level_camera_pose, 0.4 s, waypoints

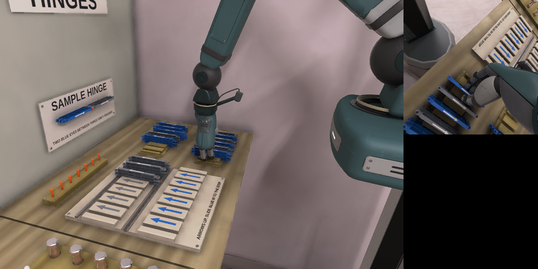R 44 379 730, 16 80 58, -22 60 -77, 14, tips 15 32 125, 24 61 125, 6 61 125. Base. Camera 414, 2 41 91, 100 -4 0
R511595432516580558478560423014t500500500i500500500m500500500 B500500500

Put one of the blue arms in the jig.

R511595431516580558478560423014m501500501
